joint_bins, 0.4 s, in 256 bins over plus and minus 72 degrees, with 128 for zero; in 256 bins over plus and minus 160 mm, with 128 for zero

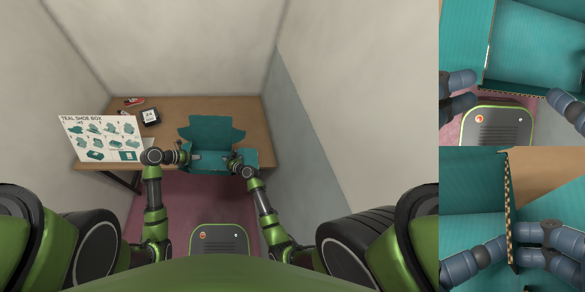R joints -13 -11 98 51 -41 58, 557 -75 43, 79 2 -61, 0 -100 -3, 0, tips 0 -7 130, 12 9 130, -12 9 128. L joints 7 -9 126 53 -94 95, 462 148 164, 36 -19 -91, 4 -98 21, 61, tips 0 40 137, 12 -38 139, -12 -38 139. Torso joints 665. Base. Head 0 57. Camera 101 0 857, 54 0 -84, 0 -100 0

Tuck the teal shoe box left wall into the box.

128 128 128 128 128 128 0 128 129 127 128 128 128 128 129 128 146 145 95 151 121 111 123 128 128 128 128 128 128 128 128 128 128 128 128 128 128 128
